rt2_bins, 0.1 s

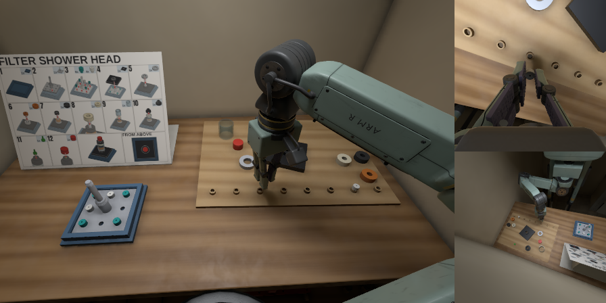R 553 -108 86, 0 -1 -100, 34 -94 1, 13. Base. Head -3 43. Camera 238 -4 464, 72 -4 -69, -5 -100 0

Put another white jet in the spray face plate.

0 126 149 129 128 130 144 235 128 128 128 128 128
